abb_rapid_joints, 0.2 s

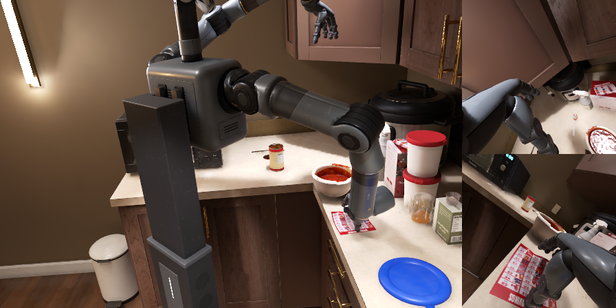R joints 8 83 -72 97 30 28 22, 383 -346 941, 17 25 -95, 67 68 30, 96, tips 11 -5 123, 29 106 124, 6 111 124, -18 110 120. L joints 115 28 -67 60 -102 91 -124, 577 -113 1517, 0 0 -100, -100 0 0, 96, tips 17 13 122, 29 -106 123, 6 -107 125, -18 -107 121. Torso joints 900. Camera -639 -883 1675, 62 68 -38, 71 -70 -10
T_ROB_R: MoveAbsJ [7.6,83.0,-72.1,97.1,30.2,27.9,22.1], vmax, fine, tool0;
T_ROB_R: g_MoveTo 96.0;
T_ROB_R: Set_thumb [11.2,-4.9,123.0];
T_ROB_R: Set_index [29.0,105.7,123.5];
T_ROB_R: Set_middle [5.6,110.5,124.3];
T_ROB_R: Set_ring [-18.2,109.7,120.3];
T_ROB_L: MoveAbsJ [115.5,28.2,-66.6,59.9,-101.9,91.4,-124.2], vmax, fine, tool0;
T_ROB_L: g_MoveTo 96.0;
T_ROB_L: Set_thumb [16.8,12.6,122.0];
T_ROB_L: Set_index [29.1,-106.0,123.5];
T_ROB_L: Set_middle [5.6,-106.9,124.6];
T_ROB_L: Set_ring [-18.0,-107.0,121.0];
Set_torso [900.1];

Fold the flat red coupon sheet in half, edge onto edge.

T_ROB_R: MoveAbsJ [5.4,80.3,-71.2,93.1,31.7,34.4,19.6], vmax, fine, tool0;
T_ROB_R: Set_thumb [11.3,-7.1,122.6];
T_ROB_R: Set_index [29.4,109.2,121.8];
T_ROB_R: Set_middle [5.6,110.3,124.4];
T_ROB_R: Set_ring [-17.9,109.5,120.4];
T_ROB_L: MoveAbsJ [115.6,27.4,-66.7,58.6,-102.0,91.3,-124.7], vmax, fine, tool0;
